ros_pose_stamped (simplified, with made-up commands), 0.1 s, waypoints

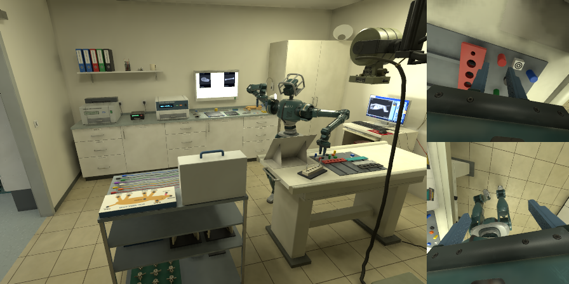R 319 -149 429, 0 0 -100, 0 -100 0, 110. L 243 511 84, 0 0 -100, -36 -93 0, 33. Base. Camera 2153 1373 876, -58 -74 -34, -79 62 -1
right_pose: {position: {x: 0.3194, y: -0.1493, z: 0.4292}, orientation: {x: -1.000, y: 0.000, z: 0.000, w: 0.000}}
right_gripper: {position: 0.1100}
left_pose: {position: {x: 0.2430, y: 0.5109, z: 0.0836}, orientation: {x: -0.983, y: 0.182, z: 0.000, w: 0.001}}
left_gripper: {position: 0.0334}
base: {forward: 0.0000, left: 0.0000, turn_left: 0.000}

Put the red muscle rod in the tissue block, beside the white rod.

right_pose: {position: {x: 0.3193, y: -0.1489, z: 0.4293}, orientation: {x: -1.000, y: 0.000, z: 0.000, w: 0.000}}
left_pose: {position: {x: 0.2419, y: 0.5035, z: 0.0819}, orientation: {x: -0.983, y: 0.183, z: 0.000, w: -0.001}}
base: {forward: -0.0001, left: 0.0001, turn_left: 0.001}
